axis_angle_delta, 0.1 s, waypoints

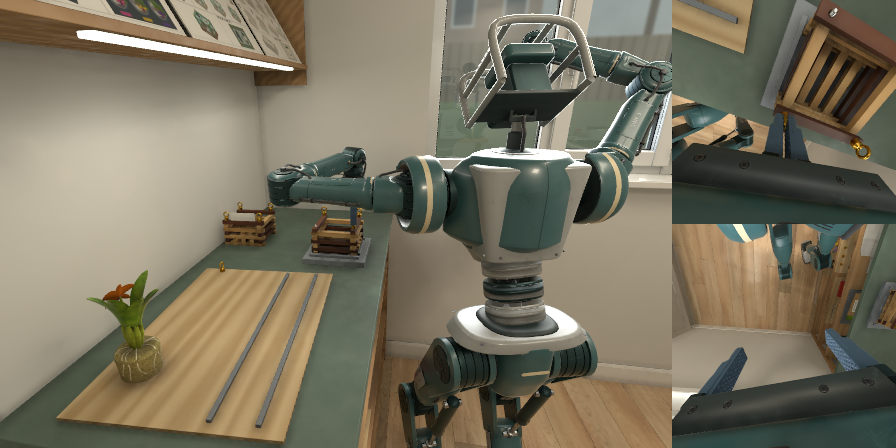R 302 -183 457, 0 0 -100, 0 100 0, 110. L 377 310 149, 1 0 -100, 99 -14 1, 5. Base. Camera -757 493 550, 94 -10 -34, -12 -99 -2

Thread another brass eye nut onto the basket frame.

right position: -0.1 0.0 0.0
left position: 0.0 0.1 0.1; rotation: 0.03 0.00 -1.00 16.9; gripper: 0.0
base: 0.0 0.0 0.0
